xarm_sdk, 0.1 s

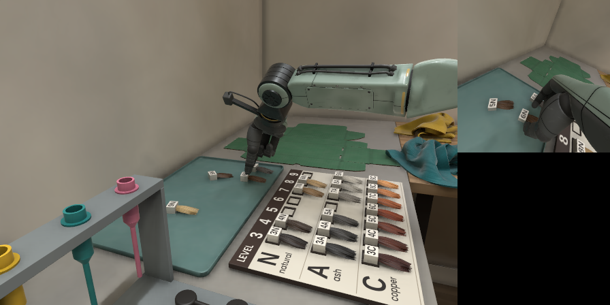R 411 466 854, 3 28 -96, 99 -15 -1, 22, tips 19 27 148, 20 85 150, 8 52 90, -13 48 79. Base. Camera -369 423 1149, 94 12 -32, 12 -99 -3
arm.set_servo_cartesian([411.0, 466.2, 854.0, -179.3, -16.3, 81.2])
arm.set_gripper_position(165)
arm.move_thumb(19.1, 27.3, 148.4)
arm.move_index(19.8, 85.3, 149.9)
arm.move_middle(7.5, 52.1, 89.5)
arm.move_ring(-13.5, 48.3, 79.4)
base.move(0.0, 0.0, 0.0)

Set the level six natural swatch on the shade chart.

arm.set_servo_cartesian([412.5, 470.5, 847.1, -179.7, -17.0, 81.7])
arm.set_gripper_position(168)
arm.move_thumb(19.2, 27.1, 148.4)
arm.move_index(19.5, 85.5, 149.8)
arm.move_middle(7.9, 52.1, 88.9)
arm.move_ring(-13.5, 48.4, 79.2)
